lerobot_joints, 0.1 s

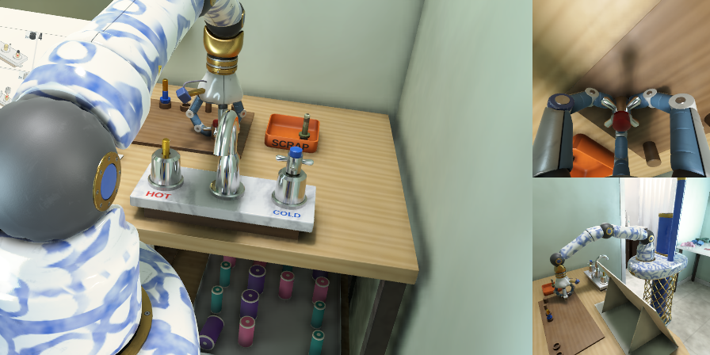R joints 5 70 4 48 -4 62 -21, 692 -31 857, 0 0 -100, 94 34 1, 25, tips 0 -21 132, 18 10 132, -17 10 132. Torso joints 582. Base. Camera -282 -191 1372, 85 4 -52, 11 -99 10
{"j1.pos": 4.6, "j2.pos": 69.5, "j3.pos": 4.3, "j4.pos": 48.2, "j5.pos": -4.2, "j6.pos": 62.2, "j7.pos": -20.9, "grip.pos": 18, "thumb_x.pos": 0.0, "thumb_y.pos": -21.2, "thumb_z.pos": 132.2, "index_x.pos": 17.6, "index_y.pos": 10.5, "index_z.pos": 132.4, "middle_x.pos": -17.5, "middle_y.pos": 10.2, "middle_z.pos": 132.3, "t1.pos": 582.3, "forward.pos": 0.0, "left.pos": 0.0, "turn_left.pos": 0.0}

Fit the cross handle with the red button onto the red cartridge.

{"j1.pos": 4.6, "j2.pos": 69.6, "j3.pos": 4.3, "j4.pos": 48.1, "j5.pos": -4.2, "j6.pos": 62.2, "j7.pos": -20.9, "grip.pos": 13, "thumb_x.pos": 0.0, "thumb_y.pos": -18.2, "thumb_z.pos": 132.2, "index_x.pos": 13.6, "index_y.pos": 7.5, "index_z.pos": 132.4, "middle_x.pos": -13.5, "middle_y.pos": 8.2, "middle_z.pos": 132.3, "t1.pos": 582.3, "forward.pos": 0.1, "left.pos": 0.1, "turn_left.pos": 0.0}
